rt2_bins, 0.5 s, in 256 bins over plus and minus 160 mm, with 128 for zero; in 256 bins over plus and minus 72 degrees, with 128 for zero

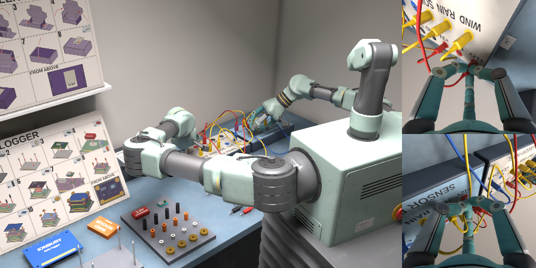R 703 -156 69, 30 62 -73, 30 66 69, 0, tips 0 -2 142, 10 2 145, -10 4 145. L 691 129 73, 57 -34 -75, -63 41 -66, 5, tips 0 8 144, 11 -4 145, -11 -5 145. Base. Camera -603 701 910, 78 -38 -49, -44 -90 0

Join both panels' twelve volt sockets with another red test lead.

0 128 128 128 128 128 128 246 128 125 133 141 136 136 115 135 136 128 128 128 128 128 128 255 128 128 128 128 128 128 128 128 128 128 128 128
